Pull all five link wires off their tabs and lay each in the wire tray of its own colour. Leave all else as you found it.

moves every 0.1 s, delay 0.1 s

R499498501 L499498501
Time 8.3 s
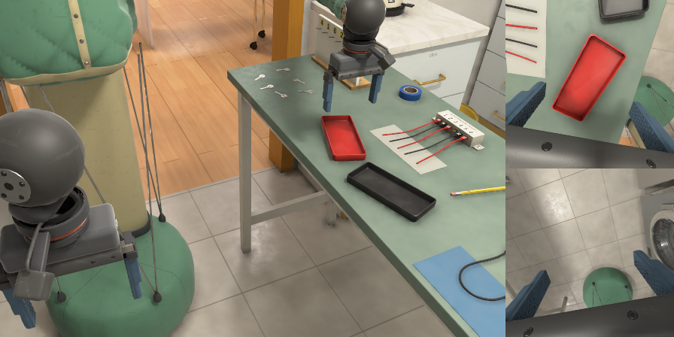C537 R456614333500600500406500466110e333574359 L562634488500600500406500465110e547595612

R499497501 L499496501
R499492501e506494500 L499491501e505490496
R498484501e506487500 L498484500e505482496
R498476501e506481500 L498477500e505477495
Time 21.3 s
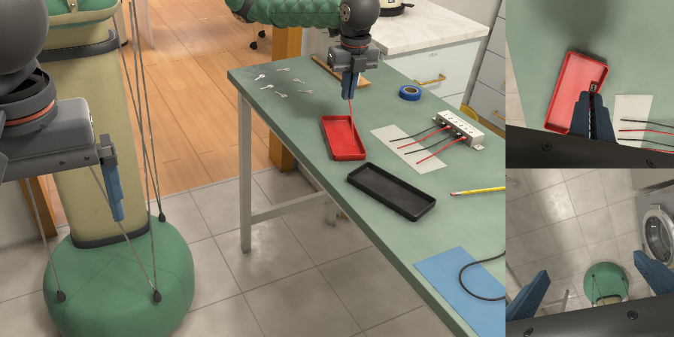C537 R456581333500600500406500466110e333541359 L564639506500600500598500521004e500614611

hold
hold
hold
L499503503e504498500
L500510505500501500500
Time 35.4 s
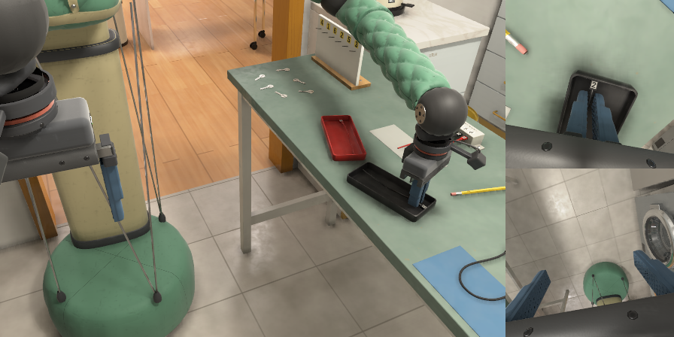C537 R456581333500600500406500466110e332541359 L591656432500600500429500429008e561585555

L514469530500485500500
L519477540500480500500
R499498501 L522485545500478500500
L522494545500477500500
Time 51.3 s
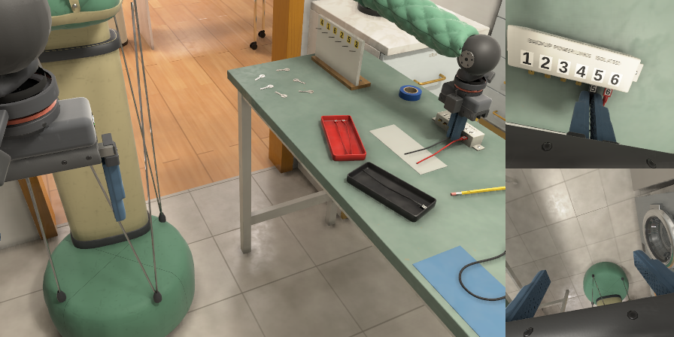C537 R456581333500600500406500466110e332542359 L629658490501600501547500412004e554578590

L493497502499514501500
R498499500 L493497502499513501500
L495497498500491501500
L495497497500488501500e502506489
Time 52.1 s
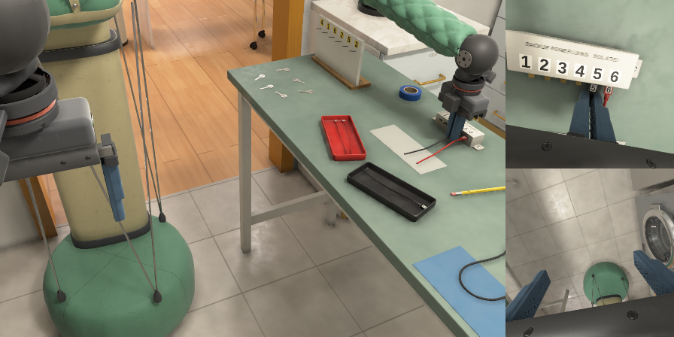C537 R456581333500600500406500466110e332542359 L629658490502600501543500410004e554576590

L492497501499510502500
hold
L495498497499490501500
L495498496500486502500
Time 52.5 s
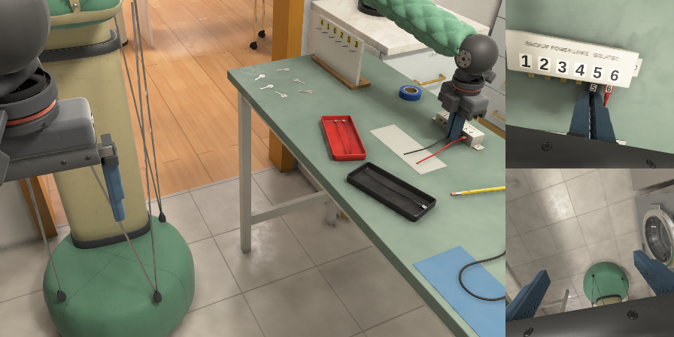C537 R456581333500600500406500466110e332542359 L629658490502600501543500410004e554577590

L492498501499511502500
L492498502499514502500
L495498497499489501500
L495498496500486501500
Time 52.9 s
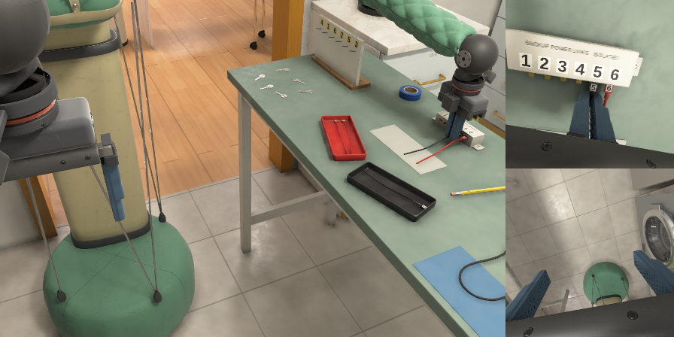C537 R456581333500600500406500466110e332542359 L629658490501600501543500410004e554577590

L492498501499511502500
L492498502499514502500
L494498497499489501500e502506489
L495498495500480502500
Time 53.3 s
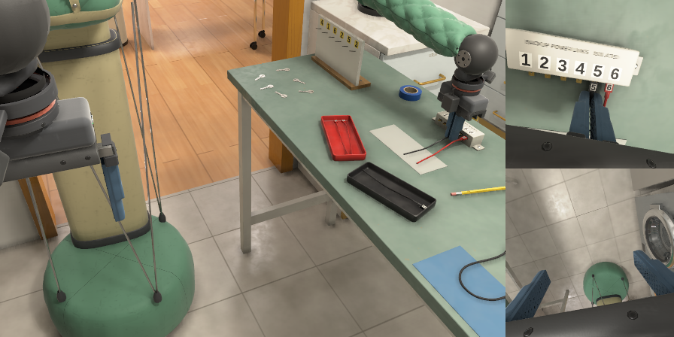C537 R456581333500600500406500466110e332542359 L628658490502600501544500410004e554577591

L493498498499498502500
L492498500499510501500
L492498500499507501500
L492498499499502502500
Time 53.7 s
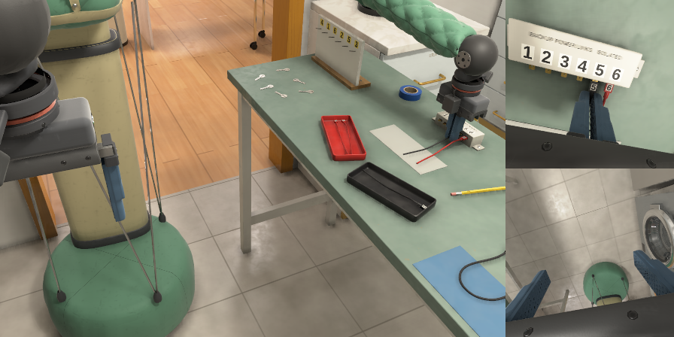C537 R456581333500600500406500466110e332542359 L628658489502600501542500409004e554576591

hold
hold
L500499502
R500498502 L500499502
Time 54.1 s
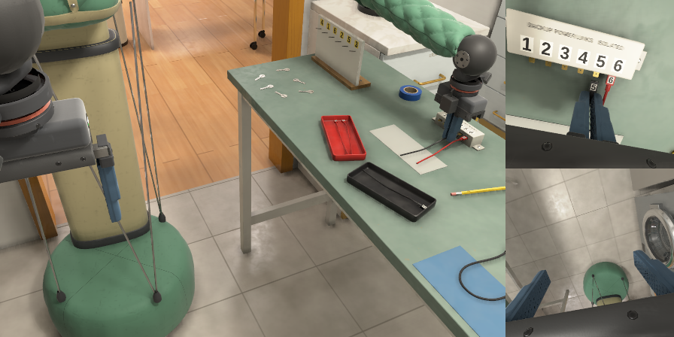C537 R456581332500600500406500466110e332542359 L626657489500600500541500409004e554577590

hold
hold
R498499500 L499497501
R498499500
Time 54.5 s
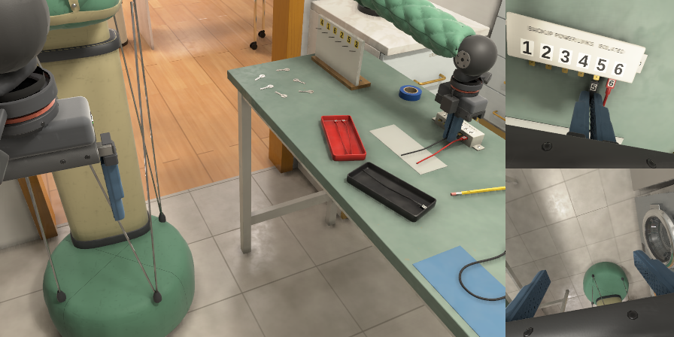C537 R456581333500600500406500466110e332542359 L627658489500600500542500409004e553577591

L499498501
hold
hold
L495497500
L492493499
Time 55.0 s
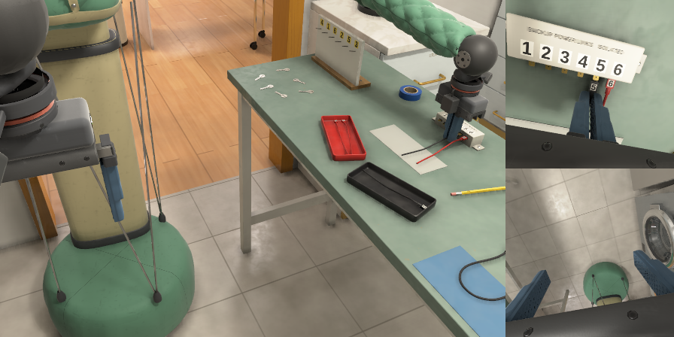C537 R456581333500600500406500466110e332542359 L626658489500600500542500409004e553577591

L493483499
L496471499500501500500
L495461495500504500500
L490458488500508500500
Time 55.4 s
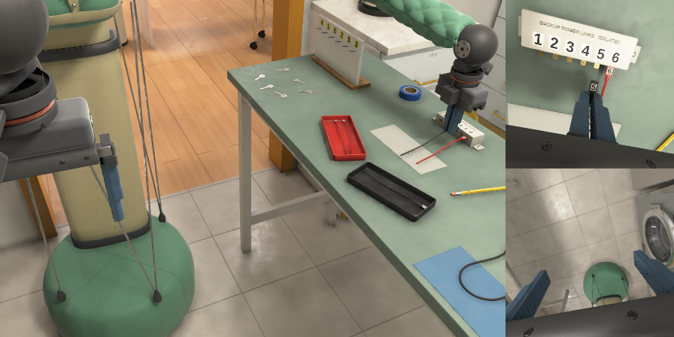C537 R456581333500600500406500466110e332542359 L625647488500600500539500408004e554573593

L483466475500515500500
L476478465500521500500e520483477
L472488459500524500500
L470494458500525501500
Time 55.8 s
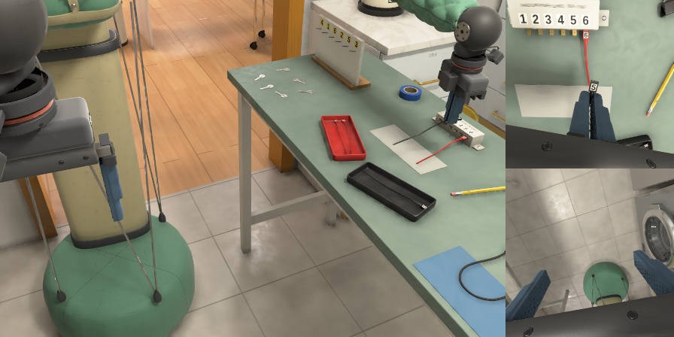C537 R456581333500600500406500466110e332542359 L616638474501600500513500401004e560566587

L471497458500525501500
L471497458499526500500
L470498459499526500500
L470498459499525500500
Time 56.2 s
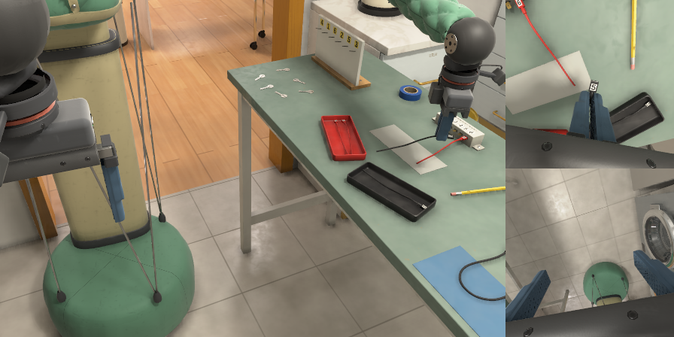C537 R456581333500600500406500466110e332542359 L604638456500600500475500403004e565566576

L470497457499525500500
L471498458500525500500
L471502458500525500500
L472507460500524500500
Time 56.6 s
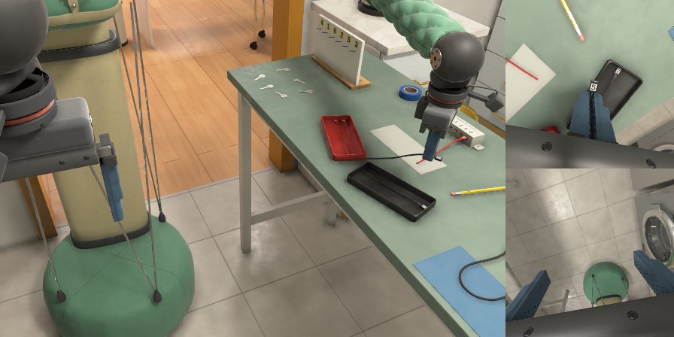C537 R456581333500600500406500466110e332542359 L592638437500600501441500419004e566574561

L480512472499517500500
R499498502 L487514484499510500500
L494509495500505500500
hold
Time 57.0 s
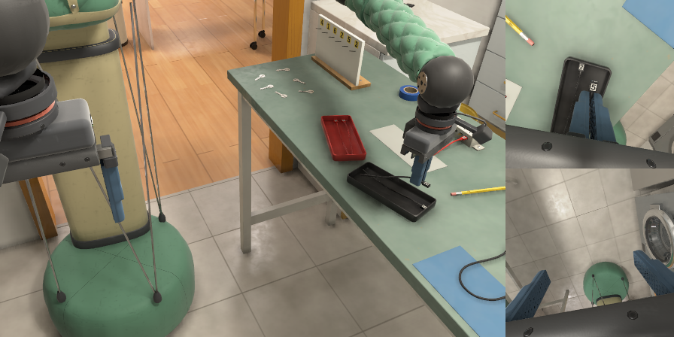C537 R456581333500600500406500466110e332542359 L587644428500600500427500432004e564580553

L499498501
hold
hold
R498499500
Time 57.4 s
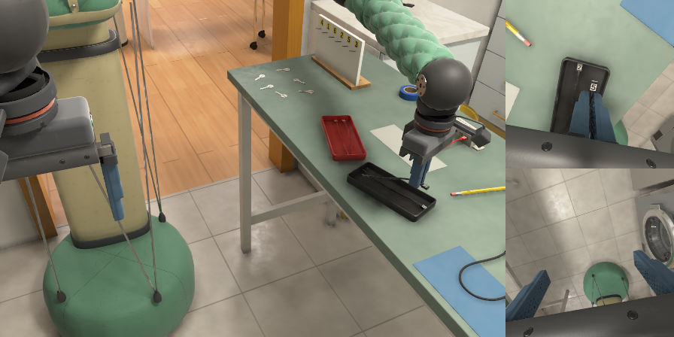C537 R456581333500600500406500466110e332542359 L586644428500600500427500432004e564581553

hold
L499500501
L499510501
L499521502499499500500
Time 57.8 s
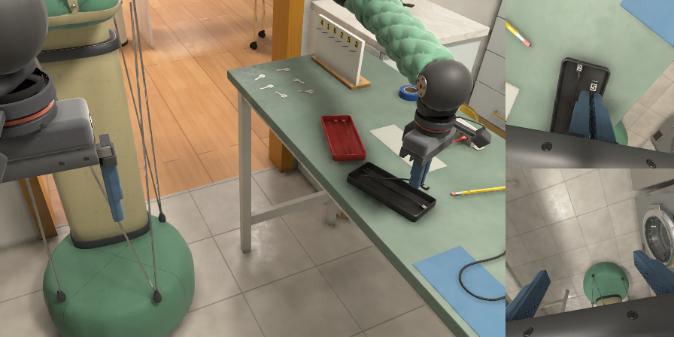C537 R456581333500600500406500466110e332542359 L587646428500600501427500432004e564581553

L499528501
L499529501
L498522501
L499514501500500499510
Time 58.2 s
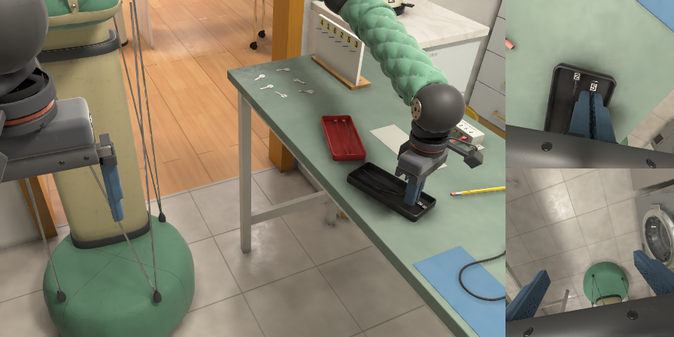C537 R456581333500600500406500466110e332542359 L586657428499600500428499431004e561586552

L500506501500500499505
hold
R499498501
hold
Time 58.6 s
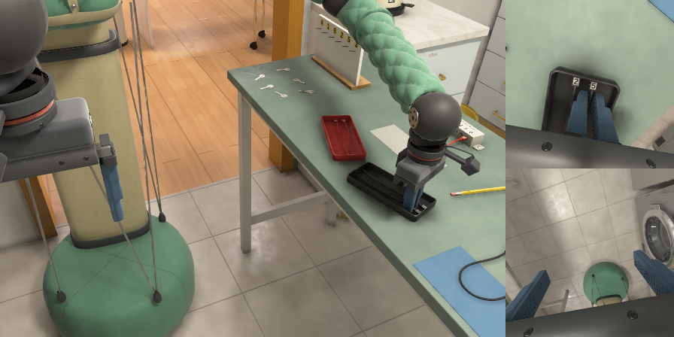C537 R456581333500600500406500466110e332542359 L587660428500600500428500431008e560587552

hold
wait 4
L499484502
L502470506500498500500
L513464518500490500500
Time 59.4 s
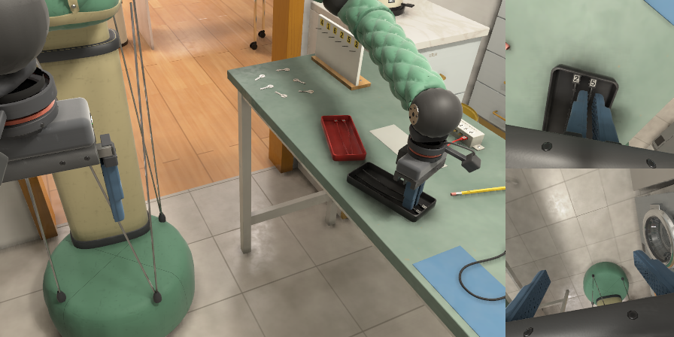C537 R456581333500600500406500466110e332542359 L587654429500600500428500430008e562584553

L523469531500481500500
L529479540500476500500
L532489544500474500500
R499499501 L533495546500473500500
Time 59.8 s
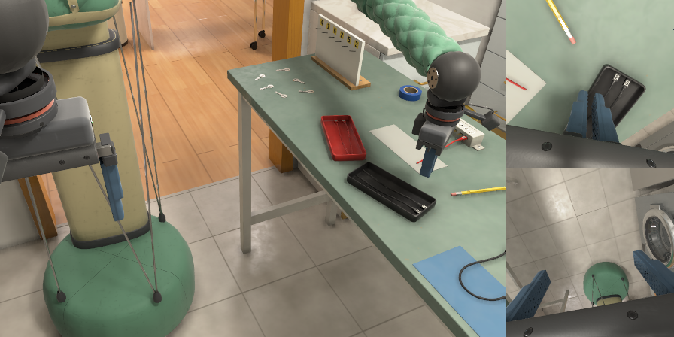C537 R456581333500600500406500466110e332542359 L599645444500600500455500411008e565574566

L534497545500473500500
L534498545500473500500
R498499500 L533499546500473500500
L533498547501472500500
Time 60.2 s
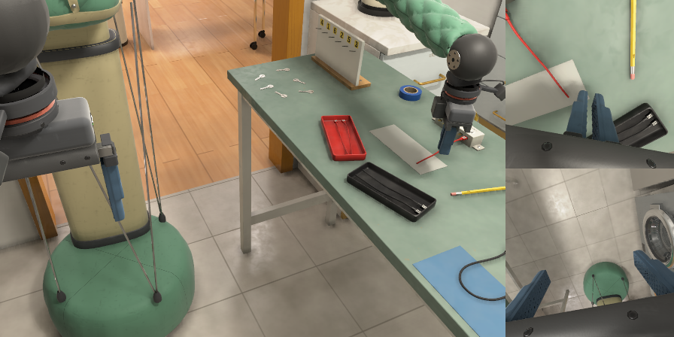C537 R456581333500600500406500466110e332542359 L614645463500600499494499400008e564566579

R498498501 L533499545501473500500
L533505545500473500500
L530512542500475499500
L522517531500482499500
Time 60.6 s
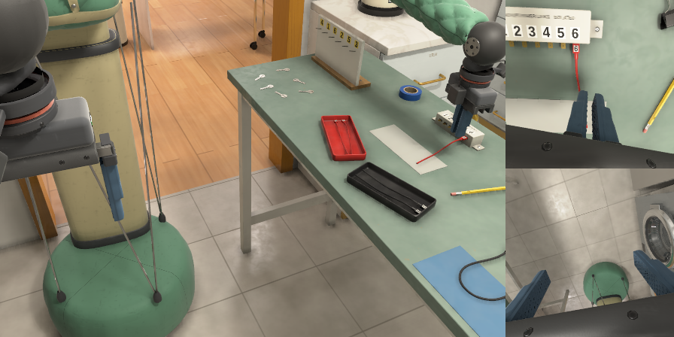C537 R456581333500600500406500466110e332542359 L628648482500600500533500405008e560567587

L511518517501490500500
L504511507
R498499500 L500502502500499499500
hold
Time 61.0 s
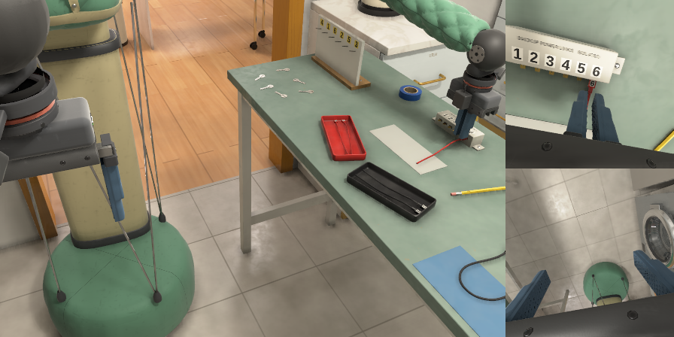C537 R456581333500600500406500466110e332542359 L632653486500600500541500409008e559570587

hold
R498498502 L498497501
R499498501
hold
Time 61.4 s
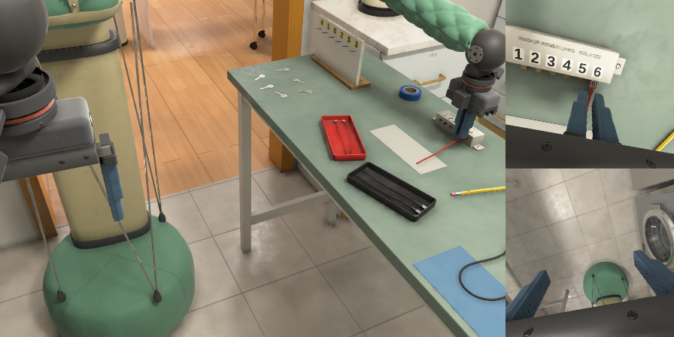C537 R456581333500600500406500466110e332542359 L631653486500600500541500409008e559570588

L498498500
hold
hold
hold
L499501501
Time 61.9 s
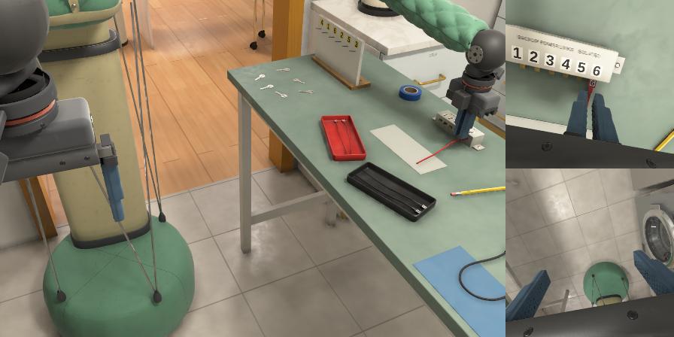C537 R456581333500600500406500466110e332542359 L631653486500600500541500409008e559570588

L499505501
L498507501
L498506501
L499503501
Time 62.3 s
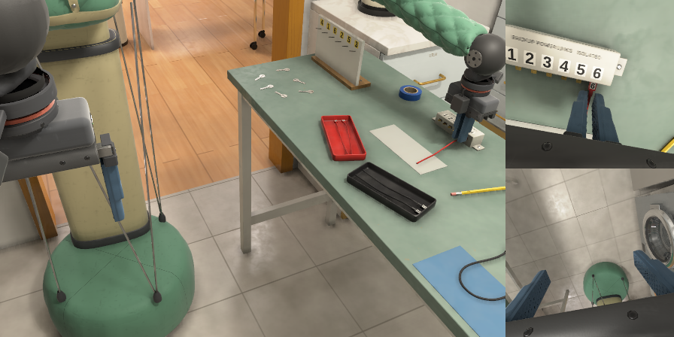C537 R456581333500600500406500466110e332542359 L631657486500600500541500409008e558572587

L499501501
hold
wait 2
L498498501500500500492
hold
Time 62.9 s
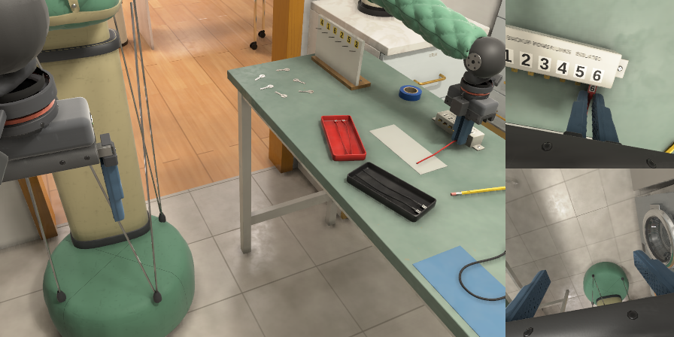C537 R456581333500600500406500466110e332542359 L631657486500600500541500409008e558572586

hold
hold
L498498501
L496498500
L495498499500496500500
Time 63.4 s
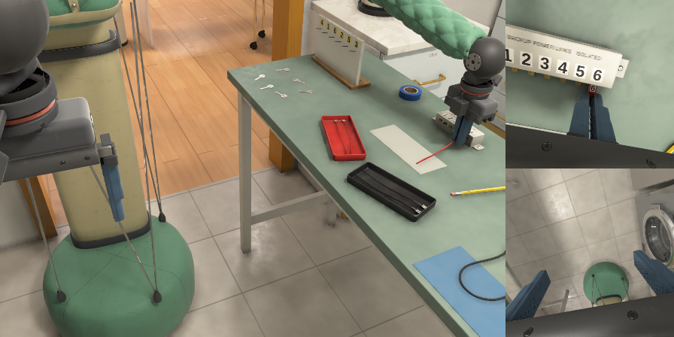C537 R456581333500600500406500466110e332542359 L631658486500600500541500409004e558572586

L496498497500490500500
L495498498499496501500
L493498502499514501500
L493498503499513501500
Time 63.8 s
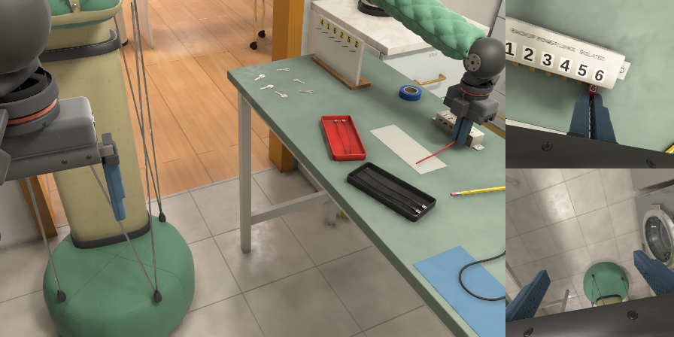C537 R456581333500600500406500466110e332542359 L631658486501600500540500408004e558572587

L495498498500491501500
L495498497500489501500
L493497501499509501500
hold
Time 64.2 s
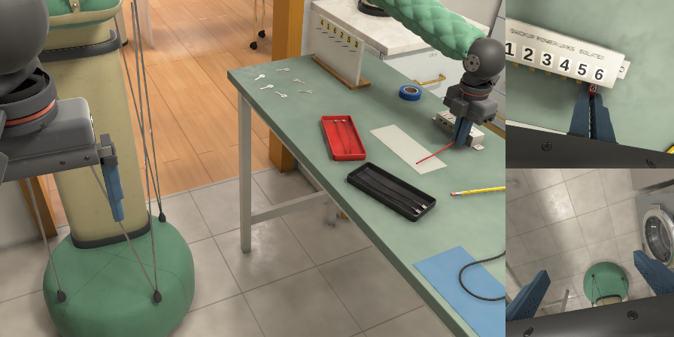C537 R456581333500600500406500466110e332542359 L631658486501600501540500408004e558572587

L495498497499491501500
L495498496500487501500
L493498501500510502500
L492498502499513502500
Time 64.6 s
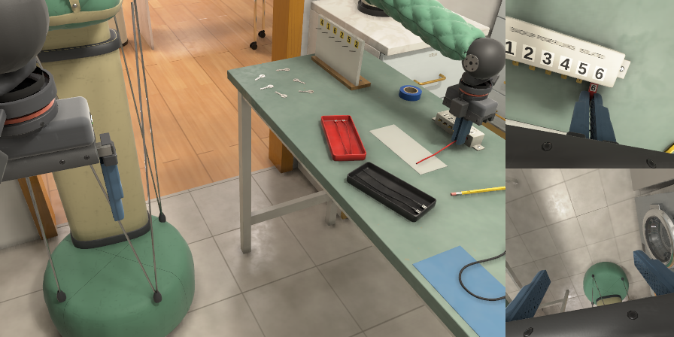C537 R456581333500600500406500466110e332542359 L631658486501600501539500408004e558572587

L495498497499489501500e500508490
L495498496499487501500
L492498501499511502500
L492498502499514502500
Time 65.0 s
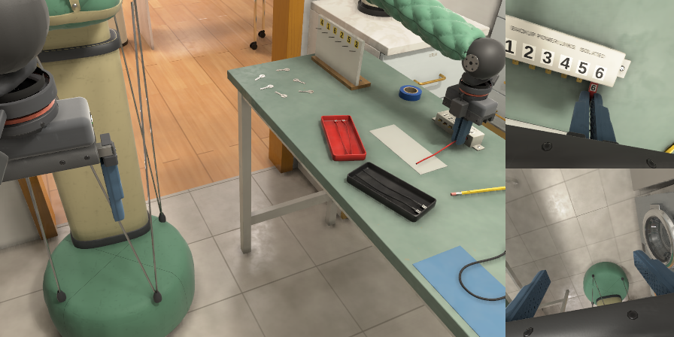C537 R456581333500600500406500466110e332542359 L631658486501600501539500408004e558572587

L495498497499489501500
L495498496499486501500
L492498501499511502500
L492498502499515502500
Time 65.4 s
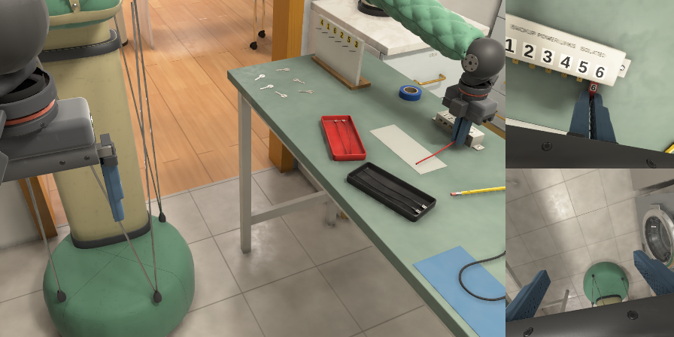C537 R456581333500600500406500466110e332542359 L630658486501600500539500408004e558572587

L495498497499488501500
L495498494500480501500
L494498498499498502500
L492498500499511502500
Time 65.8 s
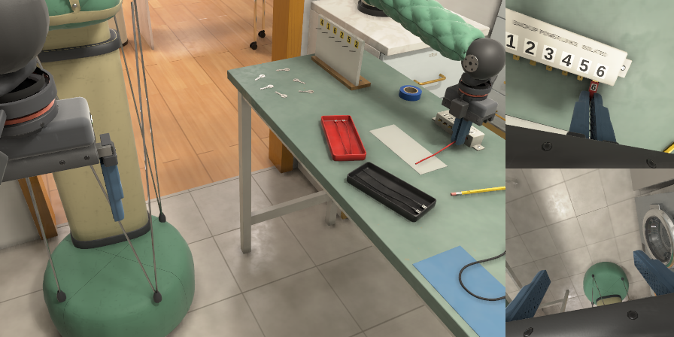C537 R456581333500600500406500466110e332542359 L630657485501600501548500412004e557574586

hold
L493498499
hold
hold
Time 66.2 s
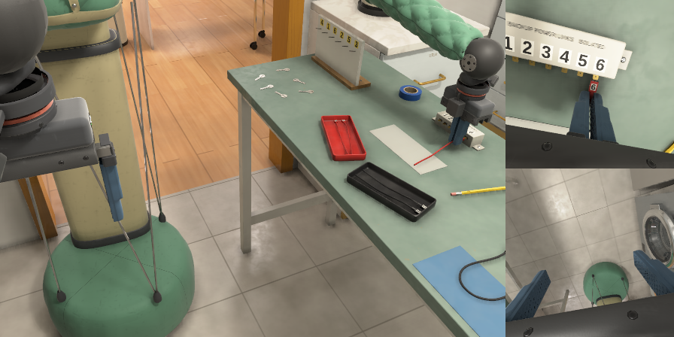C537 R455581332500600500406500466110e332542360 L628657484500600501541501409004e558573586

R500498502 L499499502
R500498502
L498497501
L494495499
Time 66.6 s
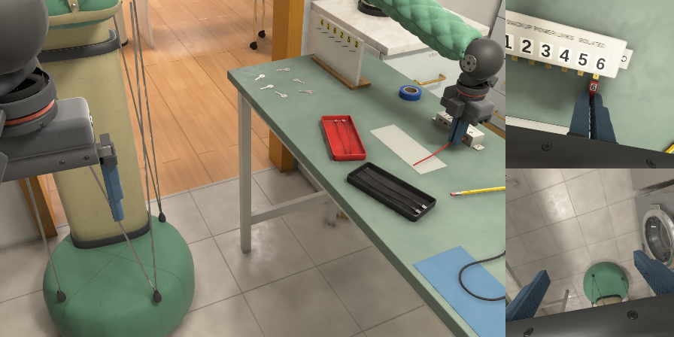C537 R456581333500600500406500466110e332542359 L628658485500600500542500409004e557573587

L493488499e504496496
L495476499
L494465502500499500500
R499498501e509496499 L487459505500496500500
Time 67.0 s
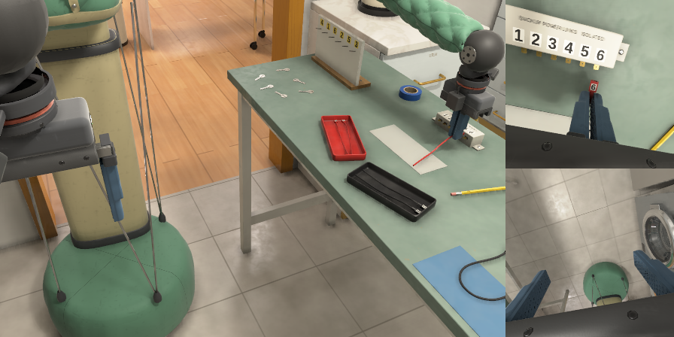C537 R456581333500600500406500466110e332542359 L626649484500600500542500409004e558569589

Re508499500 L475461509500490500500
L461472513500484500500
L452486516500480501500
L448494517500479501500
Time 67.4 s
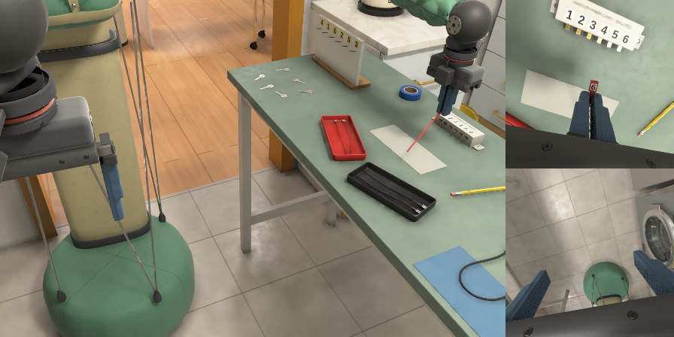C537 R456581333500600500406500466110e332541359 L615638488501600500557500418004e554569597

L447499517500478501500
L447500517500478500500
L449500517500479500500e473520518
L447500517500478501500e471520518
